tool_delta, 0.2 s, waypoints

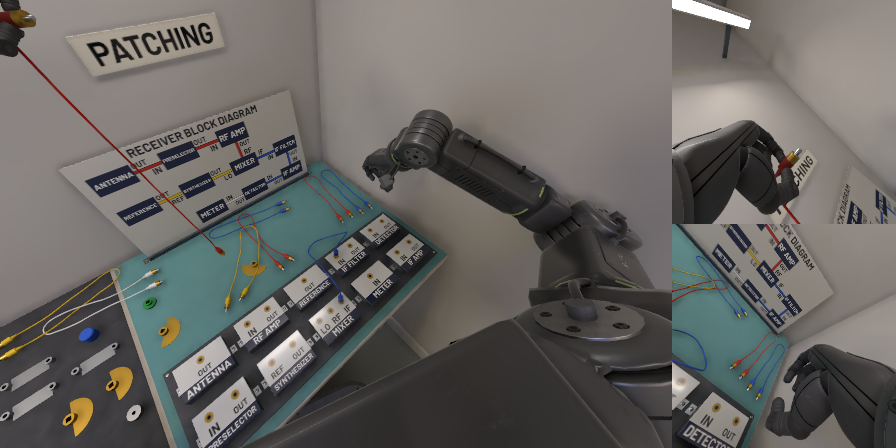R 102 400 446, 14 99 10, -60 0 80, 12, tips 15 22 91, 14 57 92, 5 37 62, -8 34 56, -18 32 50. L -312 65 308, 17 68 71, -16 73 -67, 1, tips 15 -28 90, 16 -47 91, 5 -38 53, -9 -36 47, -19 -35 43. Base. Head -22 51. Camera 1454, 0 78 63, 100 0 0

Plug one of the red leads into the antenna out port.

R500500500500500500501t500500500i500500500m500500500r500500500l500500500 L494536520494500500499t502488494i503511493r500501500l500500500 B500500500
